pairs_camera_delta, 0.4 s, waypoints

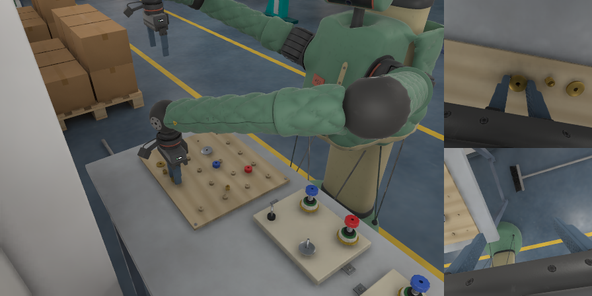R -227 -361 1196, 3 81 59, -51 -49 70, 110. L -140 85 995, 3 81 59, -51 -49 70, 27. Camera 1497, -3 -81 -59

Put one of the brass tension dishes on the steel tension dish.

R: position x=+0 y=+0 z=+0 | L: position x=+30 y=-32 z=-55 rotation rx=-0.2 ry=-1.0 rz=-0.8 grip=-5
